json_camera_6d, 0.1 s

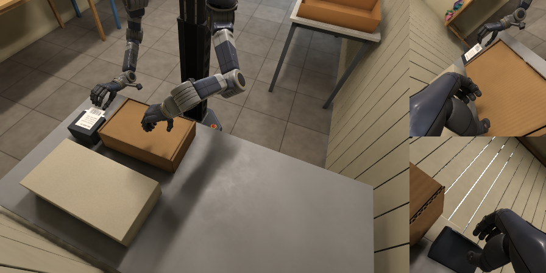R -481 -144 1057, -34 92 -18, -11 -23 -97, 30, tips 15 24 125, 21 69 125, 4 69 125, -12 70 122, -27 72 109. L -160 -37 830, -3 59 81, 93 32 -19, 44, tips 15 -17 124, 21 -76 125, 4 -76 125, -12 -77 122, -27 -79 109. Base. Camera 1642, 4 -59 -81
{"right": {"position": [-0.481, -0.144, 1.057], "rotation": [0.932, 0.312, -0.183, -0.112, -0.231, -0.967], "gripper": 0.030, "thumb": [0.015, 0.024, 0.125], "index": [0.021, 0.069, 0.125], "middle": [0.004, 0.069, 0.125], "ring": [-0.012, 0.070, 0.122], "little": [-0.027, 0.072, 0.109]}, "left": {"position": [-0.160, -0.037, 0.830], "rotation": [0.366, -0.747, 0.555, 0.930, 0.316, -0.189], "gripper": 0.044, "thumb": [0.015, -0.017, 0.124], "index": [0.021, -0.076, 0.125], "middle": [0.004, -0.076, 0.125], "ring": [-0.012, -0.077, 0.122], "little": [-0.027, -0.079, 0.109]}, "base": [0.000, 0.000, 0.000]}

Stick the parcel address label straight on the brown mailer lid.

{"right": {"position": [-0.485, -0.136, 1.050], "rotation": [0.932, 0.312, -0.184, -0.113, -0.231, -0.966], "gripper": 0.030, "thumb": [0.015, 0.024, 0.124], "index": [0.021, 0.069, 0.125], "middle": [0.004, 0.070, 0.125], "ring": [-0.012, 0.070, 0.122], "little": [-0.027, 0.071, 0.109]}, "left": {"position": [-0.160, -0.037, 0.830], "rotation": [0.367, -0.747, 0.555, 0.930, 0.316, -0.189], "gripper": 0.044, "thumb": [0.015, -0.017, 0.124], "index": [0.021, -0.076, 0.125], "middle": [0.004, -0.076, 0.125], "ring": [-0.012, -0.077, 0.122], "little": [-0.027, -0.079, 0.109]}, "base": [0.000, 0.000, 0.000]}
